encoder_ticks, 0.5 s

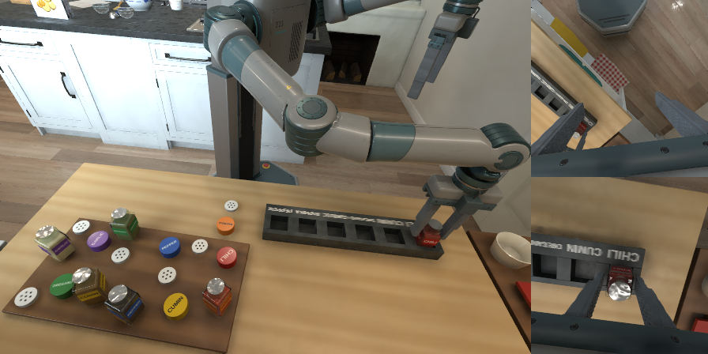R joints 79 23 -73 57 -105 96 -93, 776 -222 67, -1 0 -100, 82 57 -1, 57. L joints 112 12 -90 86 -69 96 -105, 587 -17 318, 0 0 -100, 0 100 0, 128. Torso joints 617. Base. Camera 703 -799 593, -45 58 -68, 75 65 5
2950,2305,1222,2699,849,3136,996,57,3320,2187,1029,3026,1261,3144,854,128,617,0,0,2048

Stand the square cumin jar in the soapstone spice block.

3022,2368,1247,2792,899,3233,1063,57,3320,2186,1028,3027,1261,3144,854,128,618,0,0,2048
